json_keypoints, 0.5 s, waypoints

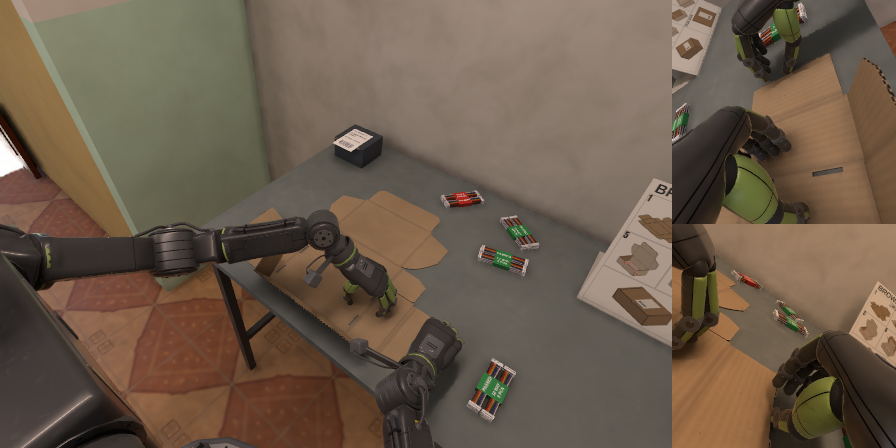R 557 -246 25, 46 9 -89, 89 1 46, 18, tips 9 29 125, 21 61 126, 4 61 125, -12 62 122, -28 64 109. L 544 -92 17, 2 0 -100, -34 94 0, 57, tips 13 -8 125, 21 -77 125, 4 -81 125, -13 -83 122, -28 -85 110. Base. Camera 118 -364 759, 55 47 -70, 65 -76 0
{"right": {"points": [502.1, -256.3, 130.9, 540.1, -246.1, 16.0, 573.5, -245.7, 33.2], "thumb": [8.8, 28.6, 124.8], "index": [20.9, 61.4, 125.6], "middle": [4.3, 61.1, 125.0], "ring": [-12.2, 61.9, 121.7], "little": [-28.0, 64.4, 109.5]}, "left": {"points": [541.3, -92.7, 137.2, 530.7, -56.3, 17.1, 556.6, -128.4, 17.4], "thumb": [13.4, -7.8, 124.7], "index": [21.5, -77.5, 125.1], "middle": [4.1, -81.3, 125.0], "ring": [-12.5, -83.0, 121.7], "little": [-27.8, -84.6, 109.6]}, "base": [0.0, 0.0, 0.000]}

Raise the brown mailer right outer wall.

{"right": {"points": [502.6, -241.5, 162.0, 540.1, -228.2, 47.2, 573.0, -228.0, 63.9], "thumb": [32.8, 29.8, 123.9], "index": [20.9, 61.6, 125.6], "middle": [4.3, 60.9, 124.9], "little": [-27.9, 64.9, 109.5]}, "left": {"points": [540.1, -91.3, 118.5, 526.6, -53.7, -1.6, 554.0, -129.0, -1.5], "thumb": [19.5, -10.7, 124.7], "index": [21.5, -87.7, 125.1], "middle": [4.1, -82.6, 125.1], "ring": [-12.5, -82.6, 121.7], "little": [-27.7, -83.8, 109.6]}, "base": [-0.2, 0.0, -0.001]}
